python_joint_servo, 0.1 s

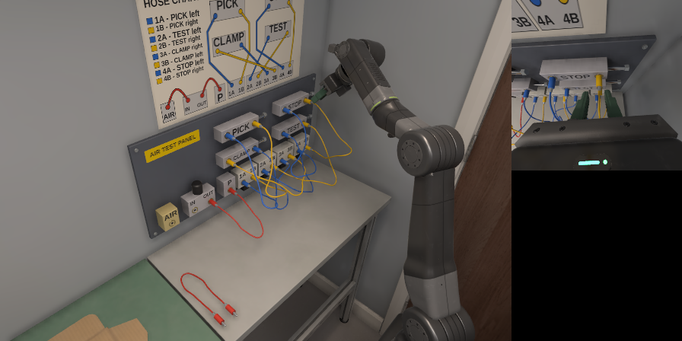R joints 25 31 32 18 80 -25, 663 -277 344, 65 3 -76, 5 -100 0, 29. Torso joints 219. Base. Camera 33 640 804, 58 -58 -57, -70 -71 0
arm.servo_j([0.442, 0.545, 0.552, 0.319, 1.400, -0.442])
arm.gripper.move(0.029)
torso.move(0.219)
base.move(0.000, 0.000, 0.000)

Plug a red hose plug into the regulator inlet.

arm.servo_j([0.462, 0.444, 0.670, 0.402, 1.432, -0.568])
